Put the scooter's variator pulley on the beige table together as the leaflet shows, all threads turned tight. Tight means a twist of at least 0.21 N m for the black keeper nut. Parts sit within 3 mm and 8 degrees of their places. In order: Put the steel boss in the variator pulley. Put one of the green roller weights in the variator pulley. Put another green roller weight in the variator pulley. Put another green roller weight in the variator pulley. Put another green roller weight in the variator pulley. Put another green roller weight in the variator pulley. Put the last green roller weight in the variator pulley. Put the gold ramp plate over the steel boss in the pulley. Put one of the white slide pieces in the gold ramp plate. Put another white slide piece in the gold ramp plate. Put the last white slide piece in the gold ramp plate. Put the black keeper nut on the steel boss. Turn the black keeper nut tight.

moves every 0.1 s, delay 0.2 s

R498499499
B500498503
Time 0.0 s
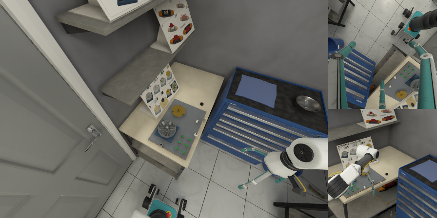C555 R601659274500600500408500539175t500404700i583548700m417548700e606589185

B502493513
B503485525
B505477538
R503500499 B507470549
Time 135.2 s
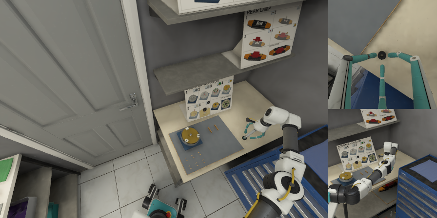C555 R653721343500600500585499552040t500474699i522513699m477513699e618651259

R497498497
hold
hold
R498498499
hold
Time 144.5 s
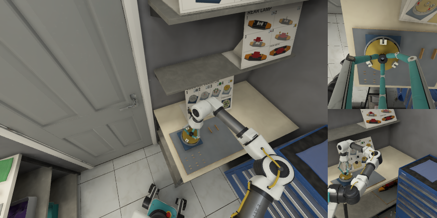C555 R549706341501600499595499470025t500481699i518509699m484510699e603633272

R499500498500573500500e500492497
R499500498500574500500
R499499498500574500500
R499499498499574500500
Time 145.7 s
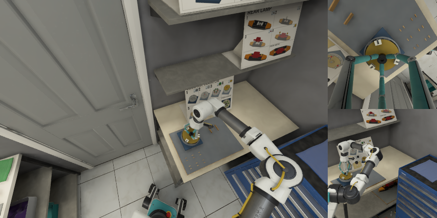C555 R549706341499600501410499457025t500481699i515510698m482508699e602624269

R498499498500572500500
R498500498500565500500i479486491
R499499499500554500500
R499499499500536500500
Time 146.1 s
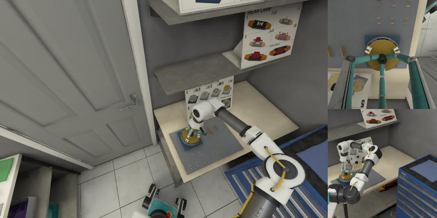C555 R549706341500600501406499533025t500481699i515510699m482509699e599619268

R499499499500520500500
hold
hold
hold
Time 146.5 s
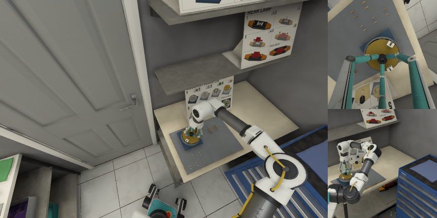C555 R549706341500600501425499567025t500481699i516510699m483510699e598617268

hold
R499499498500498500500t500513496i484489494m519489493
R499499498500495500500t500504499i494496498m507496498
R499499499500484500500t500499500i501500500m499500500
R499500499500470500500t500499500i501500500m499500500
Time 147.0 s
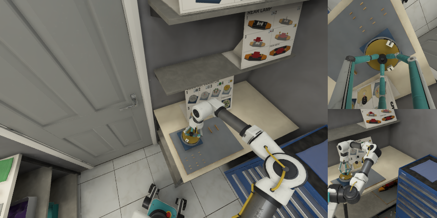C555 R549706341500600501426499567026t500481699i516510699m483510699e599617268

R499500499500453500500t500498500i502500500m499501500
R498499500500440500500t500498500i502501500
R498499500500431500500t500498500i502501500m500502500
R498498500500428500500e506514504
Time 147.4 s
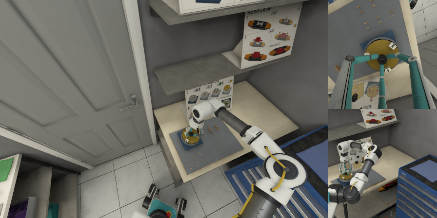C555 R549707341499600501408499538031t500479699i518512699m479510700e600620268

R499499500500426500500t500499500
R499499500500426500500t500499500i501500500
R499499500500425500500
R498499500500425500500t500499500i501500500m499500500
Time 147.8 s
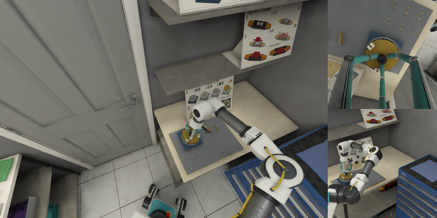C555 R549706341499600500407499463034t500477699i520513699m479512700e602624269

R499499500501425500500i501500500e503512503
R498499499501426500500t500499500
R499499499501426500500
R498499499500426500500
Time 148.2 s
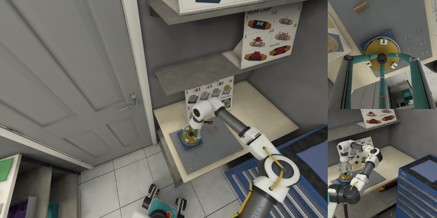C555 R548706341499600499463499407036t500476699i521512699m479512700e602628270

R498499499500425500500
R499499500500425500500e500510504
R499498500500425500500
R499499500501426500500i501500500
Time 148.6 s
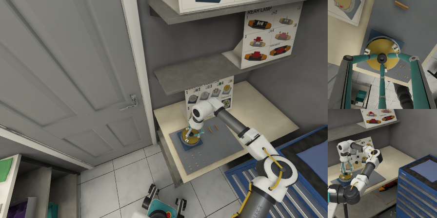C555 R548706341499600499542499409036t500475699i521512699m479512700e603631271

R498499500501426500500
R498499499500426500500
R499499499500425500500e502509501
R499499499500425500500
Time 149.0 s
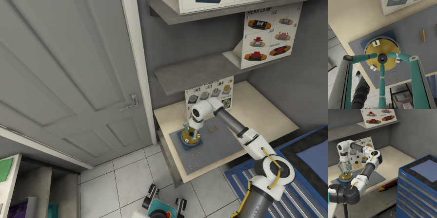C555 R548706341500600499594500467037t500475699i522512699m479512700e603634272

R499499500500425500500
R499499499500426500500
R498499499500426500500e502506500
R498499499500426500500
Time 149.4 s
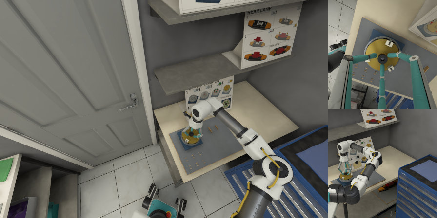C555 R549706342501600500589500546037t500475699i522512699m479512700e604637272

R498499500501425500500
R498499500501427500500
R499499500500434500500
R499499499500445500500
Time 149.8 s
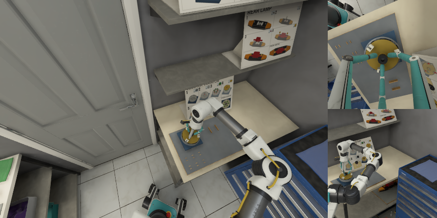C555 R548706341500600501528499596037t500475699i522512699m479512700e604639272

R499499499500463499500
hold
hold
hold
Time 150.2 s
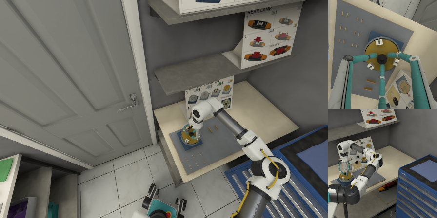C555 R548706341500600501473499596037t500475699i522512699m479512700e605640272

hold
hold
Rt500502500i498499500m503499500
Rt500504500i496498500m505498500
Rm505498500
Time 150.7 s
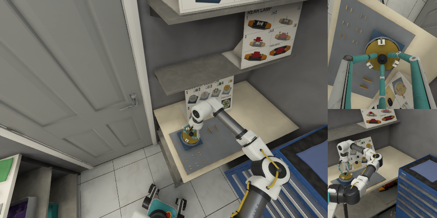C555 R548706341500600501469499595037t500475699i522512699m479512700e605640272

Rt500504501i496498501m500499500
Rt500504500i496498500
Rt500501500i499500500m502499500
Rt500507497i491495496m512493496
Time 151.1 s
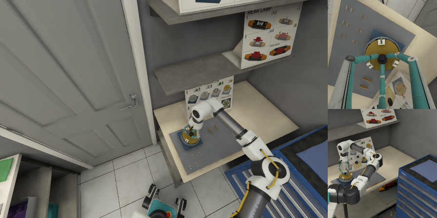C555 R548706341500600501469499595029t500480700i518510700m481511700e605640272

Rt500513495i484490493m519489493
R498499500500502500500t500513496i483490494m519489493
R498498500500513500500t500513496i483490494
R498498500500528500500m519489493
R498498499500546500500t500514496i482490494e499496500
R498498499500560500500i481490493m519488493
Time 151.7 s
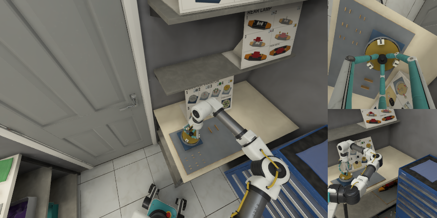C555 R548706341501600501480499598026t500481699i517509699m483510699e604640272

R498498499500569500500
R498498500500573500500t500514495i480490492m520487492e499494499
R499498499500574500500t500515495
R499498499500575500500i479489492m521486491
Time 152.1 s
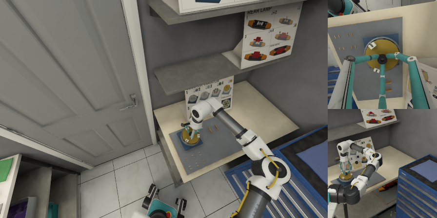C555 R548706341501600500546500589026t500481699i517509699m483510699e604638272

R499498499500575500500
R499498499500575500500t500515495i478488491m522486491e498491499
R499498499500575500500t500516495i477488491
R499498499500575499500t500517494i476487490m523485490
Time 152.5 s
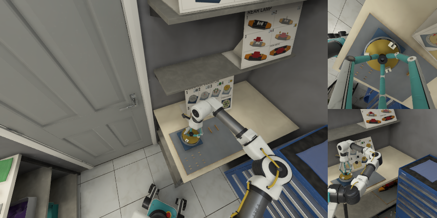C555 R548706341501600499596500528025t500482698i517509699m484510699e603636272

R499498499500575499500i475487490m523484490
R499498499500575500500i475488490
R499498499500575500500
R499498499500575500500e499492498
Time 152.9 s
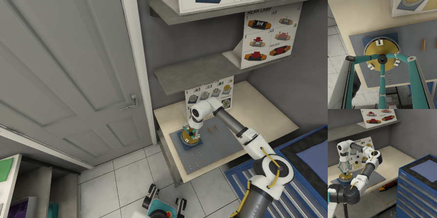C555 R549707341500600499586499450025t500481698i517509699m484510699e603633272

R498498499500575500500
R498498499500575500500
R498498499500575500500
R498498499500575500500
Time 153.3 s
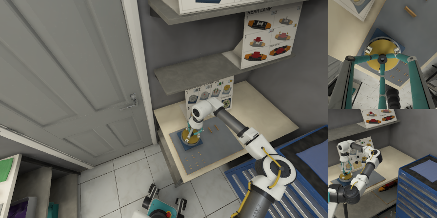C555 R549707342499600499523499403025t500481698i517509699m484510699e603631271

R498498499500575500500e498490498
R498498499500575499500
R498498499500575500500
R498498499500575500500
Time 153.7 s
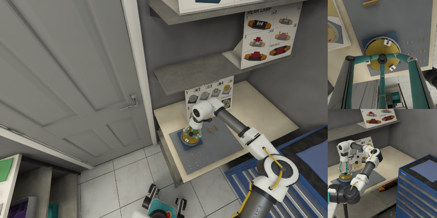C555 R548707341499600500445499416025t500481698i517509699m484510699e602627270

R498498499500576500500
R498498499500575500500e494487498
R498498499500575500500
R498498499500574500500
